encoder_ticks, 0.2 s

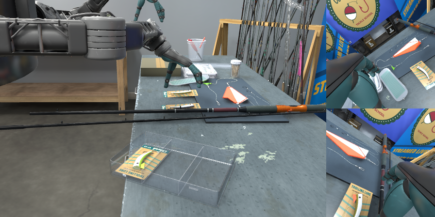R joints 89 3 -94 81 -132 85 -90, 590 97 106, 8 -2 -100, 98 -16 8, 96, tips 15 -13 123, 21 108 123, 4 108 124, -12 109 119. L joints 40 77 -3 114 78 -95 24, 466 433 312, 0 0 -100, -100 0 0, 96, tips 15 12 123, 21 -106 124, 4 -106 125, -13 -107 122. Torso joints 351. Base. Camera 471 -907 410, 5 93 -37, 100 -4 1
3065,2078,976,2964,547,3018,1026,96,15,-13,123,21,108,123,4,108,124,-12,109,119,2505,2922,2012,3344,2935,963,2322,96,15,12,123,21,-106,124,4,-106,125,-13,-107,122,351,0,0,2048

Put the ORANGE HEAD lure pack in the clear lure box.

3063,2073,974,2963,546,3003,1013,96,17,-26,114,21,119,115,4,120,117,-12,120,113,2505,2922,2012,3344,2935,963,2322,96,15,12,123,21,-106,124,4,-106,125,-13,-107,122,351,0,0,2048
